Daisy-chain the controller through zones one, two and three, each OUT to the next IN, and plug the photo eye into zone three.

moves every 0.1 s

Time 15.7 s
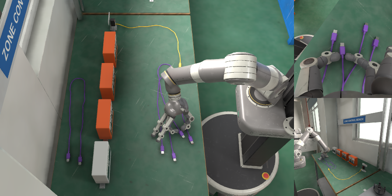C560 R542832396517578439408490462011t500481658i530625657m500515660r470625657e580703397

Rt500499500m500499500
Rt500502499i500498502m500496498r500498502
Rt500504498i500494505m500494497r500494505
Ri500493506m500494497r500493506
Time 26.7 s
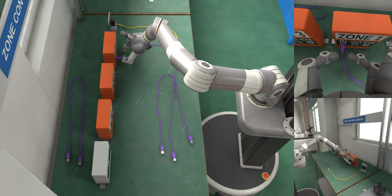C560 R472814499435576502501498600023t500476658i530625656m500522660r470625657e553731409

R522475474500490499500
R519485460500485499500
R516493452501482500500
R514499449501481499500e519479488
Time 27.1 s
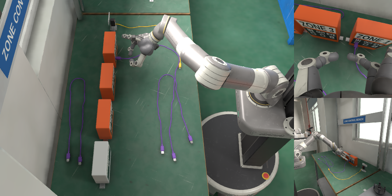C560 R482804483435576490481496598023t500476658i530625656m500522660r470625657e562719404

R515502449500481499500e518482489
R516502449500480499500e519481492
R518501451500480500500e520481494
R520501452500481500500
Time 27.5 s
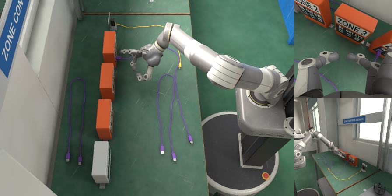C560 R489805460441576473454495588023t500476658i530625656m500522660r470625657e571711399

R522502453500481499500
R524501454500480499500
R526501456500480500500
R528501457500480500500e520484499
